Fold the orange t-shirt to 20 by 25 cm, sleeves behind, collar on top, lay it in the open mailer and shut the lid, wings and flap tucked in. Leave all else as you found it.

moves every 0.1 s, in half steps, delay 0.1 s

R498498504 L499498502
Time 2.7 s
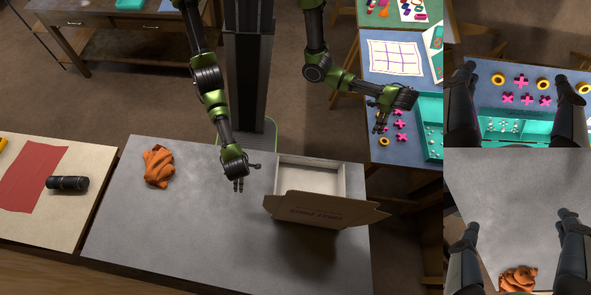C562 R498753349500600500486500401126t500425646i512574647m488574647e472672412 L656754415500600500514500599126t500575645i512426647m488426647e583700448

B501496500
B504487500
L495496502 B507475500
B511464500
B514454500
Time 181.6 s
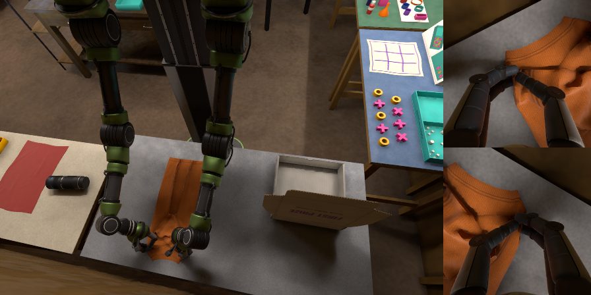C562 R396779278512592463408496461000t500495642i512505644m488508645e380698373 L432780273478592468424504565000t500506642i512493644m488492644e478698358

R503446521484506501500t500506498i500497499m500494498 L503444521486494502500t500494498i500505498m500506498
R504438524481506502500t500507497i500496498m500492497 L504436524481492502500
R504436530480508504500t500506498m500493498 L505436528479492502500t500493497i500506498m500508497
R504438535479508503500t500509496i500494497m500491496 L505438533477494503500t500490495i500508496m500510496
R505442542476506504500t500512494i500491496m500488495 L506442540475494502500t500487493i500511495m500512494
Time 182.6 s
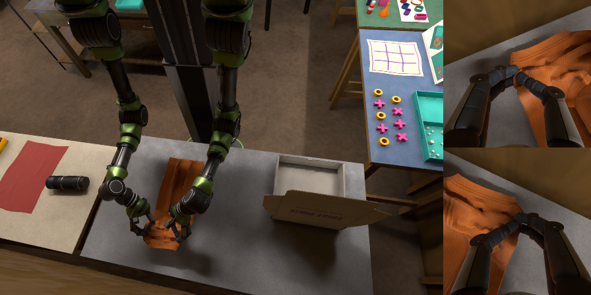C562 R398757291503577437406480472000t500495642i512505644m488509645e383715406 L434757286480578441419520554000t500505642i512493645m488492645e486715390

R507456556471504506500t500509496i500493497m500490496 L507456556471496500500t500493497i500506497m500508497
R508462561470504508500t500507497i500495498m500492497 L507462562470496499500t500494498i500505498m500507498
R510468566470504508500 L509468568469496501500
R509472568470504508500 L511472569469496501500t500493497i500506498m500508497
R508474565473504507500 L510474564471496502500t500491496i500508497m500509496
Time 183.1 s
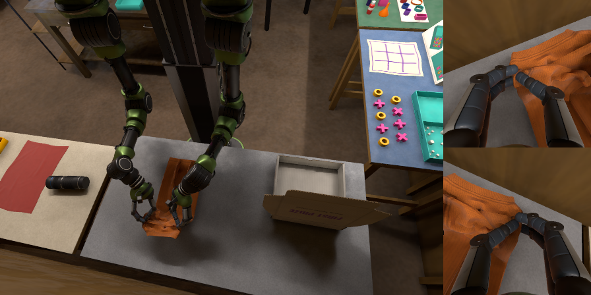C562 R399748303497563422407470480000t500494643i512506644m488509646e384718426 L436748298481564425417530547000t500506643i512493645m488491646e491718409

R507478558475504506500 L509478557473498501500t500493497i500507497m500508497
R505482546480502506500 L506482545478498499500
R505488533485502504500 L505486533485498500500
R502492521 L502492521
Lt500492497
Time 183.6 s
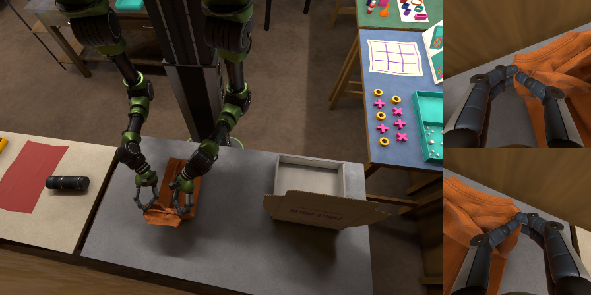C562 R400744313492551414408464487000t500494643i512506644m488509646e384718443 L437744307482551416416537540000t500506643i512493645m488492646e498718424

R500496504497500501500 L500498504497500501500
R501498503 L501498503m500509496
hold
hold
hold
hold
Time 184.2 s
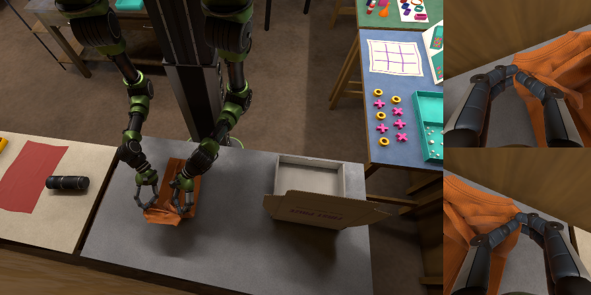C562 R400744313492549413408463487000t500494643i512506644m488509646e383717445 L437744308482550415416537539000t500506643i512493646m488491646e499718426

hold
hold
hold
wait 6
B499500500
B492500500
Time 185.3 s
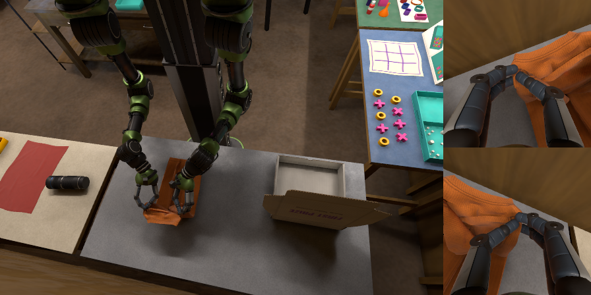C562 R401744313492549413408463487000t500494643i512506644m488509646e383717445 L437744308482550415416537539000t500506643i512493646m488491646e499718426

B480500500
B466500500
B453500500
B445500500
B441500500
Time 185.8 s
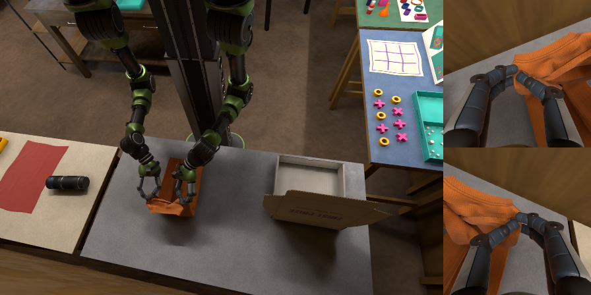C562 R402744326492550414408463487000t500494643i512506644m488509646e385717460 L439744321482550415416537539000t500506643i512493646m488491646e501718441

B441500500
B445500500
B454500500
B465500500
B478500500
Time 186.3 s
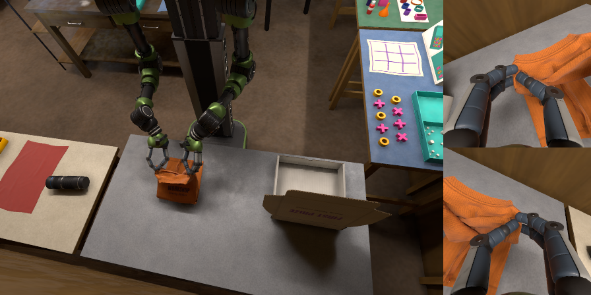C562 R407743358492549413408463487000t500494643i512506644m488509646e390717489 L444743352482549415416537539000t500506643i512493646m488491646e505718470

B491500500
hold
hold
hold
hold
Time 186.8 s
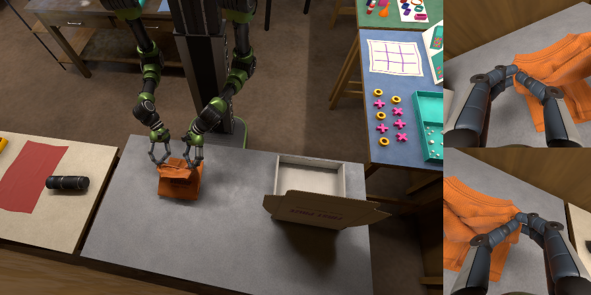C562 R408744362492549413408463487000t500494643i512506644m488509646e391717494 L445744357482550415416537539000t500506643i512493646m488491646e506718475

hold
hold
hold
hold
hold
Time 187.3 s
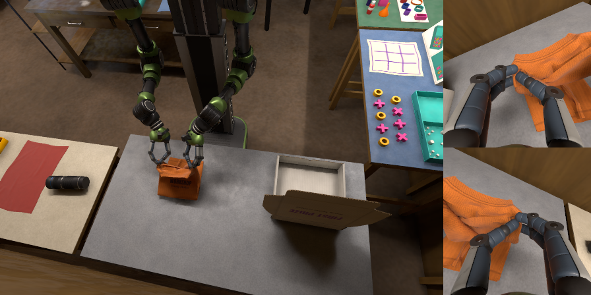C562 R408744363492549413408463487000t500494643i512506644m488509646e391717494 L445744357482549415416537539000t500506643i512493646m488491646e506718476

hold
hold
R501504507497500501500 L501504507496500500500
R501510512493500501500 L501510512493500501500
R501522518488500503500 L501522516487500501500
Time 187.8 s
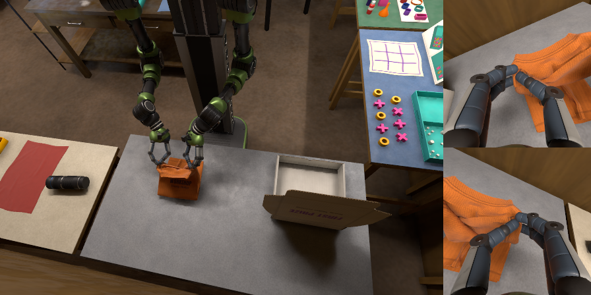C562 R408744363492549413408463487000t500494643i512506644m488509646e391717495 L445744357482549415416537539000t500506643i512493646m488491646e506718476

R503530523483502503500 L503530523482498501500
R502540529478502505500 L502540529477498503500
R502546534473502505500 L504544535472498503500
R502548540472502505500 L505548537472500503500
R503546543471502506500 L505548542471500502500
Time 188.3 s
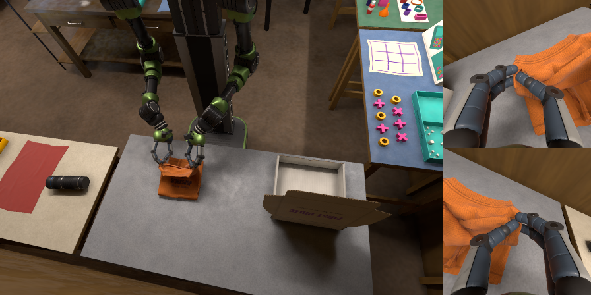C562 R408750367490538408409459493000t500494643i512506644m488509646e389716502 L445750361483538409415541533000t500506643i512493646m488491646e510716482

R504546548471502506500 L505546546471498502500
R504542550471504506500 L507544552471498502500
R504538550473504505500 L508538550473498501500
R501534547476504504500 L508534545475498502500
R501528538482502505500 L506528536479498502500
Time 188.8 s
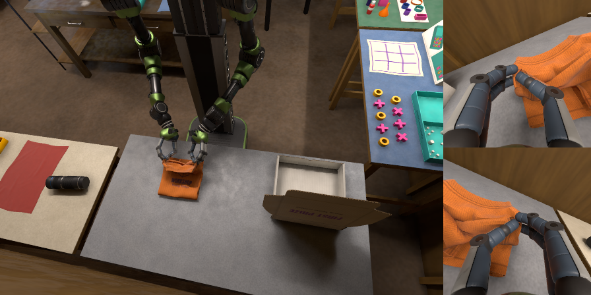C562 R409759376487518402411455503000t500494643i512506644m488509646e386713511 L446759370483518403414545524000t500505643i512493646m488491646e517714488

R500522529487502505500 L505522527485498500500
R500514515 L504512515
L503506508
hold
hold
